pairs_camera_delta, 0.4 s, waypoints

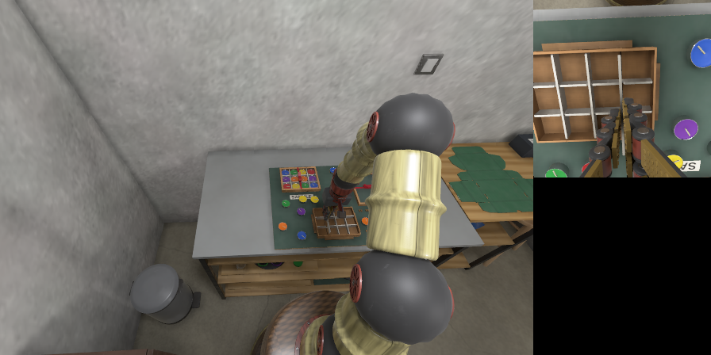R 253 152 1000, -1 56 83, -100 4 -3, 2. Base. Camera 943, 0 -63 -77

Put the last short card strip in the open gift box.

position x=+0 y=+9 z=+7 rotation rx=-0.5 ry=+0.0 rz=-0.1 grip=-2 | base forward=+0 left=+0 turn_left=+0.0
